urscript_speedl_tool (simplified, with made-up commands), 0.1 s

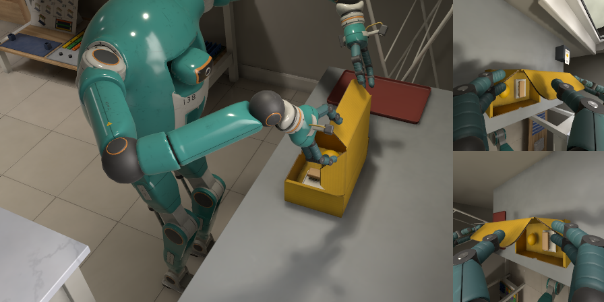R 182 770 851, 65 69 32, -31 63 -71, 72, tips 0 -46 145, 12 43 146, -12 43 146. L 297 768 1069, 11 69 -72, -38 -64 -67, 72, tips 0 45 146, 12 -44 147, -12 -44 147. Base. Camera 1835, -6 68 73, 100 8 0

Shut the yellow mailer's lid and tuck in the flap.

right: speedl(in_tool([0.000, 0.000, 0.000, 0.00, 0.00, 0.00]), a=5)
right: rq_move(109)
right: set_thumb([0.000, 0.010, 0.000])
right: set_index([0.000, 0.000, 0.000])
right: set_middle([0.000, 0.000, 0.000])
left: speedl(in_tool([0.000, 0.000, 0.000, 0.00, 0.00, 0.00]), a=5)
left: rq_move(110)
left: set_thumb([0.000, 0.000, 0.000])
left: set_index([0.000, 0.000, 0.000])
left: set_middle([0.000, 0.000, 0.000])
set_base([0.000, 0.000, 0.00])
